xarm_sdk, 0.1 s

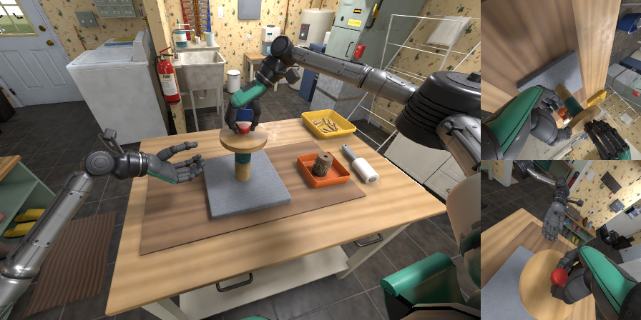R 546 -195 254, -2 -1 -100, 12 99 -1, 34, tips 15 22 124, 21 70 126, 4 71 126, -13 67 122, -28 69 109. L 516 -40 221, 19 -97 13, -18 9 98, 42, tips 15 -18 124, 21 -75 125, 4 -75 125, -13 -76 122, -27 -77 109. Base. Head -19 40. Camera 97 -27 554, 70 -25 -67, -32 -95 1
right.set_servo_cartesian([545.7, -195.2, 254.2, -179.6, -0.9, 173.1])
right.set_gripper_position(298)
right.move_thumb(14.7, 21.9, 124.4)
right.move_index(20.9, 70.4, 125.8)
right.move_middle(3.6, 70.7, 125.7)
right.move_ring(-12.9, 67.0, 122.1)
right.move_little(-28.0, 69.4, 109.4)
left.set_servo_cartesian([516.0, -40.0, 221.1, 82.5, -9.1, 12.3])
left.set_gripper_position(372)
left.move_thumb(15.3, -18.3, 124.3)
left.move_index(21.0, -75.3, 125.0)
left.move_middle(3.6, -75.2, 124.9)
left.move_ring(-13.0, -75.5, 121.7)
left.move_little(-27.4, -77.4, 109.2)
base.move(0.0, 0.0, 0.0)
head.move(-18.9, 40.0)

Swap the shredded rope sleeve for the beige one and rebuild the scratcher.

right.set_servo_cartesian([544.1, -194.3, 254.1, -179.6, -0.3, 147.3])
right.set_gripper_position(141)
right.move_thumb(16.3, 36.6, 120.9)
right.move_index(20.9, 61.5, 123.8)
right.move_middle(4.6, 65.1, 123.7)
right.move_ring(-12.9, 65.2, 122.1)
right.move_little(-27.9, 67.6, 109.3)
left.set_servo_cartesian([515.3, -40.6, 221.5, 82.5, -9.2, 12.3])
left.move_thumb(15.4, -18.4, 123.9)
left.move_index(20.9, -75.8, 124.9)
left.move_ring(-13.0, -75.6, 121.7)
left.move_little(-27.6, -77.1, 109.1)
head.move(-18.8, 40.0)
